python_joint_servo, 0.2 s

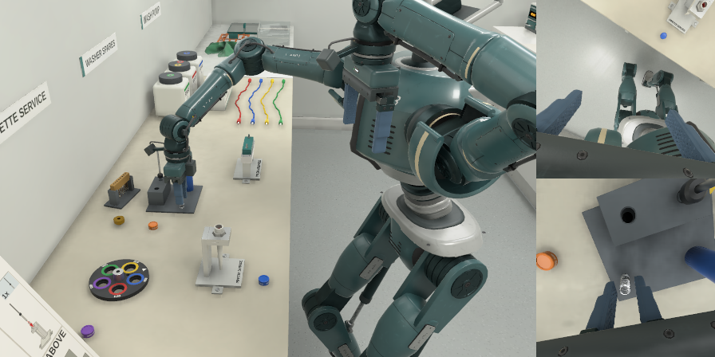R joints 96 41 -124 79 -78 62 -124, 527 -288 40, 0 0 -100, -38 -92 0, 25. L joints 155 53 -103 124 -36 102 -108, 239 193 421, -1 0 -100, 0 -100 0, 110. Torso joints 397. Base. Camera 589 880 752, -22 -84 -49, -97 25 1
right.servo_j([1.674, 0.716, -2.161, 1.375, -1.368, 1.076, -2.164])
right.gripper.move(0.025)
left.servo_j([2.708, 0.930, -1.804, 2.167, -0.624, 1.772, -1.885])
left.gripper.move(0.110)
torso.move(0.397)
base.move(0.000, 0.000, 0.000)

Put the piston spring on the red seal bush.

right.servo_j([1.660, 0.710, -2.161, 1.364, -1.372, 1.064, -2.166])
